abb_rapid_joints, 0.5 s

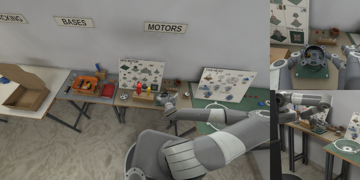R joints 61 83 49 144 22 -82 40, 541 31 95, 82 8 -57, 13 -99 5, 66, tips 0 -48 176, 30 95 176, 0 41 178, -30 98 176. Torso joints 852. Base. Camera 9 175 909, 54 14 -83, 26 -97 0
MoveAbsJ [61.3,83.3,49.4,144.3,21.8,-81.9,40.2], vmax, fine, tool0;
g_MoveTo 65.7;
Set_thumb [0.0,-47.6,175.6];
Set_index [30.3,94.6,176.2];
Set_middle [0.0,41.4,177.7];
Set_ring [-30.3,97.6,175.6];
Set_torso [851.9];
Set_base [0.0,0.0,0.0];

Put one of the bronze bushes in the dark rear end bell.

MoveAbsJ [62.3,83.9,50.6,144.5,24.9,-83.4,40.3], vmax, fine, tool0;
g_MoveTo 50.7;
Set_thumb [0.0,-29.3,172.5];
Set_index [30.3,94.2,176.4];
Set_middle [0.0,17.3,171.7];
Set_ring [-30.3,97.3,175.7];
